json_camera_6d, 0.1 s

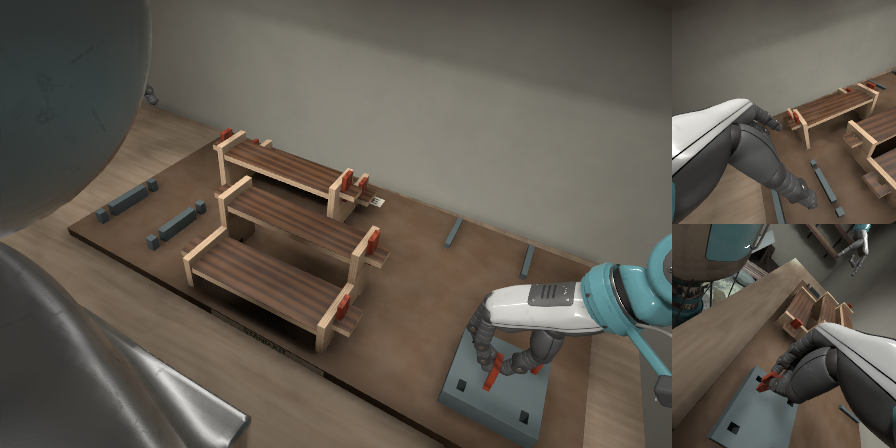R 186 158 482, -7 76 65, -86 -37 34, 3, tips 15 36 124, 22 54 125, 4 54 125. L -324 -176 638, 33 84 43, -46 55 -70, 67, tips 15 9 124, 15 -102 125, 6 -43 74. Camera 547, 8 -75 -65
{"right": {"position": [0.186, 0.158, 0.482], "rotation": [-0.500, 0.535, -0.681, -0.863, -0.371, 0.343], "gripper": 0.003, "thumb": [0.015, 0.036, 0.124], "index": [0.022, 0.054, 0.125], "middle": [0.004, 0.054, 0.125]}, "left": {"position": [-0.324, -0.176, 0.638], "rotation": [0.824, -0.036, -0.566, -0.457, 0.547, -0.701], "gripper": 0.067, "thumb": [0.015, 0.009, 0.124], "index": [0.015, -0.102, 0.125], "middle": [0.006, -0.043, 0.074]}}

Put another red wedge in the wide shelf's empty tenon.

{"right": {"position": [0.133, 0.123, 0.489], "rotation": [-0.500, 0.534, -0.682, -0.863, -0.373, 0.341], "gripper": 0.000, "thumb": [0.017, 0.049, 0.119], "index": [0.021, 0.044, 0.121], "middle": [0.004, 0.049, 0.123]}, "left": {"position": [-0.324, -0.176, 0.638], "rotation": [0.824, -0.037, -0.566, -0.457, 0.547, -0.701], "gripper": 0.067, "thumb": [0.015, 0.009, 0.124], "index": [0.015, -0.102, 0.125], "middle": [0.006, -0.043, 0.074]}}
